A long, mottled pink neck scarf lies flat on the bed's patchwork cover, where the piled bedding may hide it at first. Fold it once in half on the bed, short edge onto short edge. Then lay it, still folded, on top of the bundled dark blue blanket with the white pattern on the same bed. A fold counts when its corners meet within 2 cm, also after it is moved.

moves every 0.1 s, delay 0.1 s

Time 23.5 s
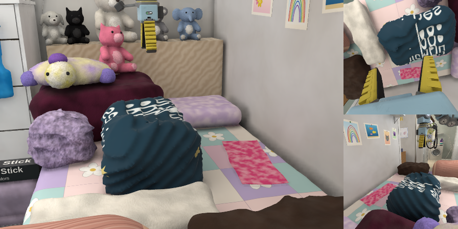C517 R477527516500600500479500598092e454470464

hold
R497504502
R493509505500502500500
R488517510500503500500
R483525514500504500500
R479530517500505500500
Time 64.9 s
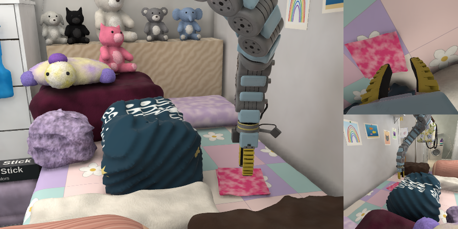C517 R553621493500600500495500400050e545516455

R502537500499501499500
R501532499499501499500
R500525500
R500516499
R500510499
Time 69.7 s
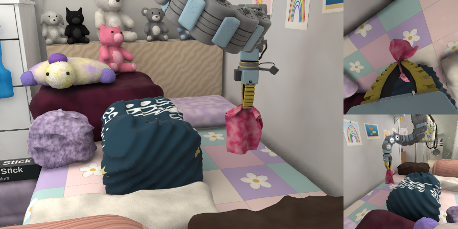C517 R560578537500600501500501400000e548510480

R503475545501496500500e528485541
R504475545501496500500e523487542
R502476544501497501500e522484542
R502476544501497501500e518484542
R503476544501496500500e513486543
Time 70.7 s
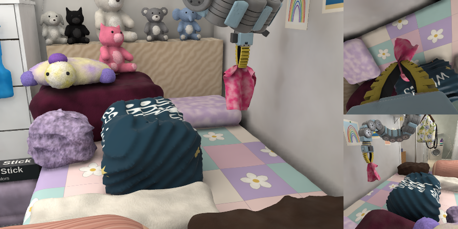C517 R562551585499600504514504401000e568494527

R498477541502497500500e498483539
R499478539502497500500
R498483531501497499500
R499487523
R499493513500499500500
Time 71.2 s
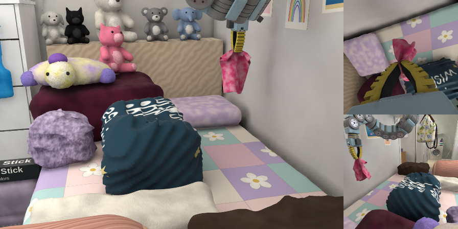C517 R562539607498600506520507402000e566486548

hold
hold
R500500499501500499500
hold
hold
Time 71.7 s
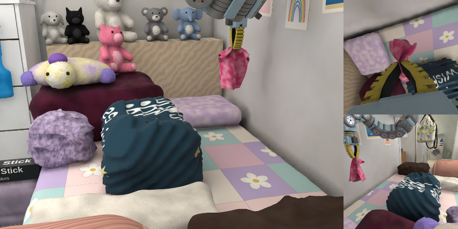C517 R561537610498600507521507402000e565485551

hold
B498500500
B491500500
B481500500
B471500500
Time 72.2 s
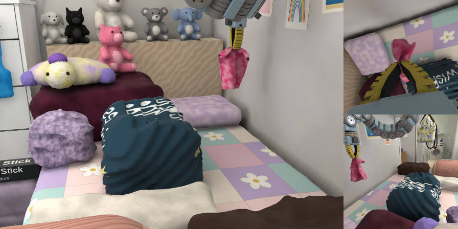C517 R559537610499600507521507402000e561485550

B462500500
B454500500
B447500501
B441500501
B436500500
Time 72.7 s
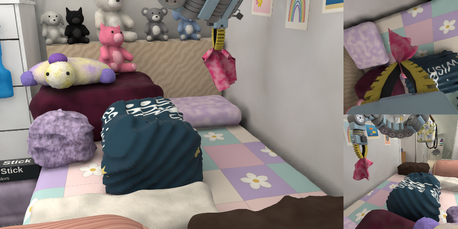C517 R535537605498600507521507403000e535485544

B434500500
B433500500
B433501501
B434501501
R500500501 B437500500
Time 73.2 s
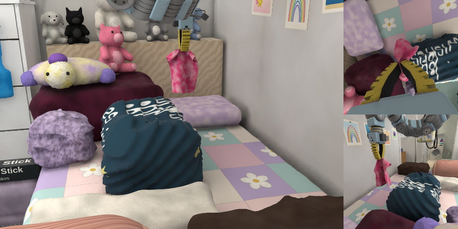C517 R503537598498600507521507403000e506485538

B442500500
B448500500
B455500500
B463500500
B472500500
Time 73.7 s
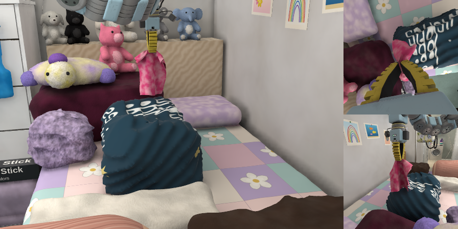C517 R472537591498600507521507403000e476485532

B481500500
B491500500
hold
hold
hold
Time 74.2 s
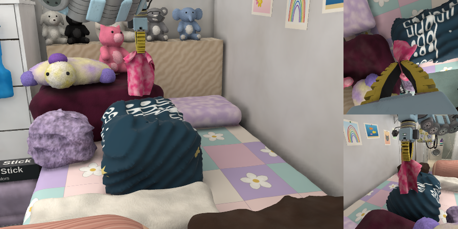C517 R464537589499600507521507403000e467485530

hold
hold
hold
hold
hold
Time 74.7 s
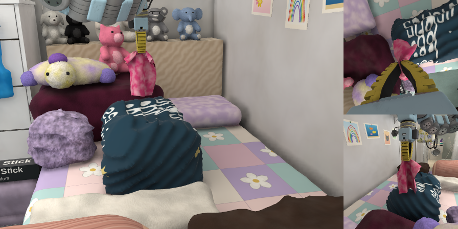C517 R464537589498600507521507403000e468485530

R501504495501500500500
R502509488503500501500
R503515480505500501500
R504520475507500502500
R505522471509500502500e506523450
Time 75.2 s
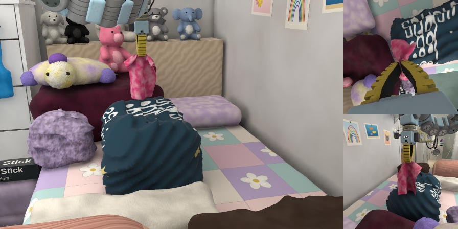C517 R465541585498599511521511403000e469488522

R505524468509500502500e502525445
R505524469510500503500
R506525468510500503500e495524445
R507524468510500503500e490526447
R506523469510500503500
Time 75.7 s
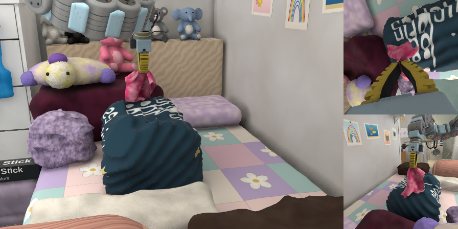C517 R468555566494595529520530407000e469503488

R507522470509500502500
R507522470509500502500e483519455
R507520471509500502500e479522458
R505519471509500502500
R506518473509500501500
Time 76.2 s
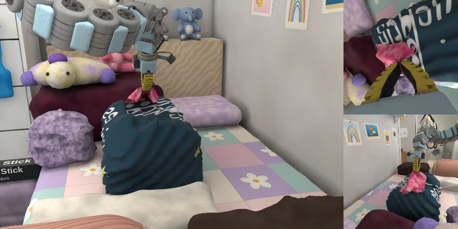C517 R471567549490589545519546413000e460512464

R507517473508500501500
R506516473508501502500
R506514475507501502500
R505512478507500501500
R504510481506500501500
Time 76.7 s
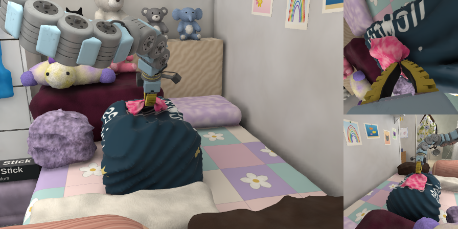C517 R475575535487581558517559421000e451518449

R503508483504500501500
R502505489503500500500
R501502495
hold
hold
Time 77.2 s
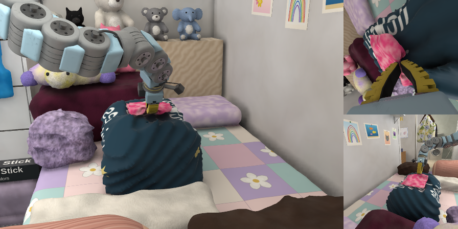C517 R476578529487577563516564425000e448520445

hold
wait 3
R500499499500500501518
R500497497500500501528
R502493493
R503489489500500500521
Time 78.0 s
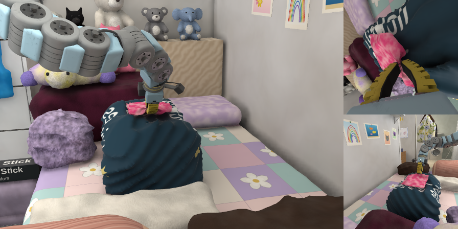C517 R476577528486577563516564425022e448519444

R503486487
R502485488499500500511
R502482490496500500500
R502478491493499499513e505487500
R502476494489499498500e506489507
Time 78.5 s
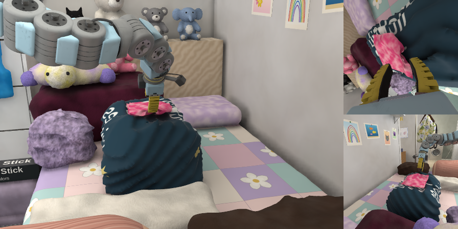C517 R477570522487579561516562423047e448513440

R502477497486500497514e511489513
R503477498485500497500
R502477498485500497514
R503478498485500497500
R502478498485499498509e527476517
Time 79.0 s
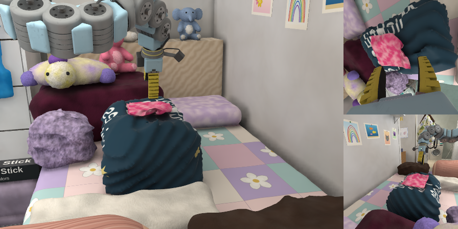C517 R478555520493593537519537409085e456503447

R501482498488499499500e526476515
R502486499491500498500e520480512
R500493500495500499500e511489508
hold
hold
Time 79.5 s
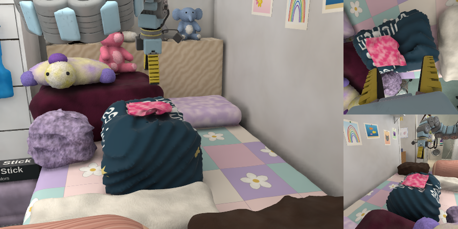C517 R478548519496598521521521404092e464495452

hold
R499503507498500500495
R498508516497500499484
R496513526496500499500
R495516530495500499488e507512538
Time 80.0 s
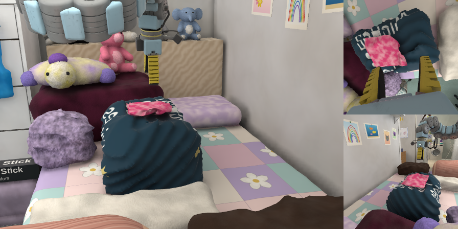C517 R478551524496598518521518404076e467496460

R495517533494500498500e505513543
R494517533494500498486
R494517534494500498500
R495518533494500498500
R495518532495500498490
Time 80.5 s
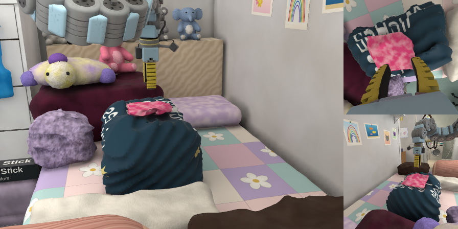C517 R475561542498600506521506402054e469503484

R495519529496500498500
R495519525497500498500e496505531
R497519518498500499500e498502522
R498519514e498502514
R499519511
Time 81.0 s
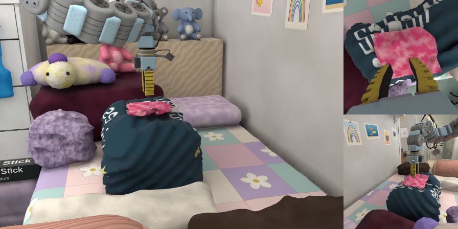C517 R472572555499600499521499402045e467506500

R499516508
R499512506
R499507504
hold
hold
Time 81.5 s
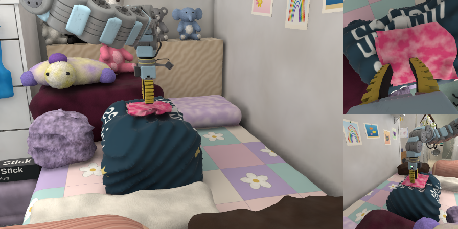C517 R472579559500600499521499402045e465509503

R500500500
hold
R500501500
R500503500
R500505500
R500505500
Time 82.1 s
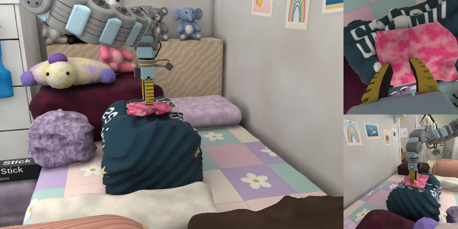C517 R472580559500600500521500402045e465509503

R500504499
R500504499
R500505500
R500505500
R500500500
